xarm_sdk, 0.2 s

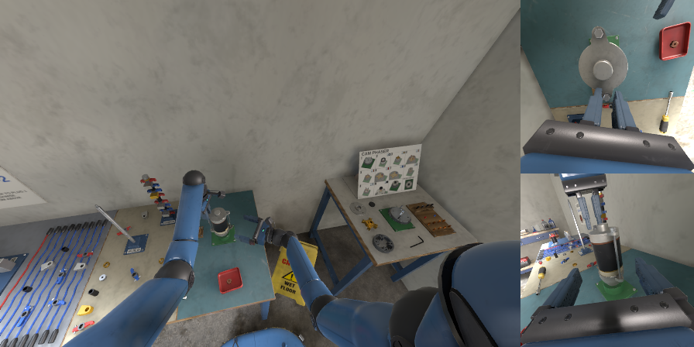R 558 -12 158, 49 87 -9, 87 -50 0, 94. L 615 137 220, 0 0 -100, -96 28 0, 21. Base. Camera 111 -15 939, 70 -13 -70, -19 -98 0
right.set_servo_cartesian([557.8, -12.5, 157.8, 178.9, -85.1, 61.4])
right.set_gripper_position(850)
left.set_servo_cartesian([615.5, 136.9, 220.0, -180.0, 0.1, -106.5])
left.set_gripper_position(188)
base.move(0.0, 0.0, 0.0)

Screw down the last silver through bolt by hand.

left.set_servo_cartesian([615.2, 137.1, 220.3, -180.0, 0.2, -78.0])
